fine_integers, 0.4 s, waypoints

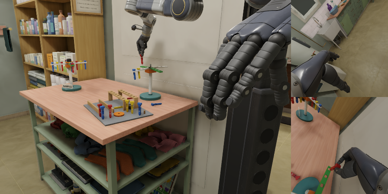R 109 -818 1083, -5 6 -100, 21 -97 -7, 2, tips 15 35 125, 16 59 126, 7 45 66, -10 41 59, -22 41 53. L 283 403 1130, 0 0 -100, -100 0 0, 96, tips 15 12 123, 21 -106 124, 4 -106 125, -13 -107 122, -28 -104 102. Base. Camera 486 626 1215, -26 -92 -28, -96 27 0
10891,-81812,108259,-30557,-3344,646,210,1528,3482,12471,1593,5907,12585,660,4478,6574,-1032,4125,5860,-2174,4096,5317,28307,40336,113044,22205,-22196,-3,9600,1500,1195,12310,2112,-10563,12425,399,-10617,12531,-1257,-10690,12154,-2816,-10435,10223,0,0,0

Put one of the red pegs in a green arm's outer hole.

11049,-82087,107778,-30659,-3421,668,29,1616,4250,12270,1697,5148,12365,657,4482,6569,-1056,4151,5849,-2089,4004,5377,28422,40425,112973,22204,-22189,5,9600,1500,1195,12310,2112,-10563,12425,399,-10616,12531,-1257,-10690,12154,-2816,-10434,10224,2,3,4
